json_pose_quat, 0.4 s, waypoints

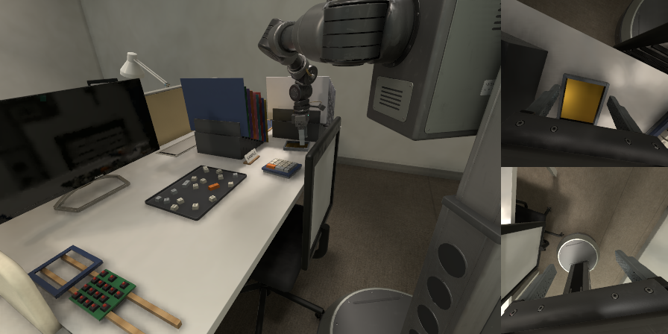R 351 -163 1034, 0 0 -100, 0 -100 0, 110. L 611 192 796, -3 -8 -100, -93 38 0, 88. Camera -436 486 1184, 90 -4 -43, -7 -100 -6
{"right": {"position": [0.351, -0.163, 1.034], "rotation": [0.000, -1.000, 0.000, 0.000], "gripper": 0.110}, "left": {"position": [0.611, 0.192, 0.796], "rotation": [0.035, 0.558, -0.829, 0.026], "gripper": 0.088}}

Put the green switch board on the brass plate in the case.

{"right": {"rotation": [0.000, -1.000, -0.001, 0.000]}, "left": {"position": [0.565, 0.228, 0.809], "rotation": [0.029, 0.710, -0.703, 0.032], "gripper": 0.098}}
